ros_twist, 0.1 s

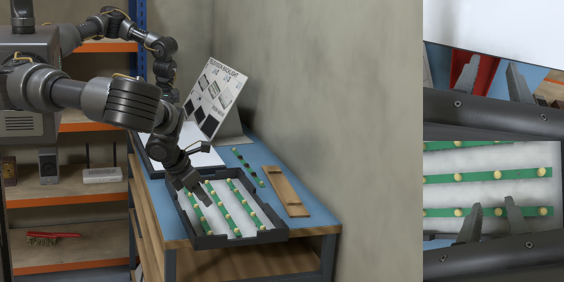R 514 -289 898, 55 13 -82, 24 -97 0, 33. L 493 479 888, -1 7 -100, -99 -10 0, 40. Camera 263 -1584 1519, 19 93 -33, 98 -19 3

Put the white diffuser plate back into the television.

right_twist: {linear: {x: -0.003, y: 0.010, z: 0.061}, angular: {x: -0.01, y: 0.00, z: -0.09}}
right_gripper: {position: 0.040}
left_twist: {linear: {x: 0.000, y: 0.000, z: 0.000}, angular: {x: 0.00, y: 0.00, z: 0.00}}
left_gripper: {position: 0.040}
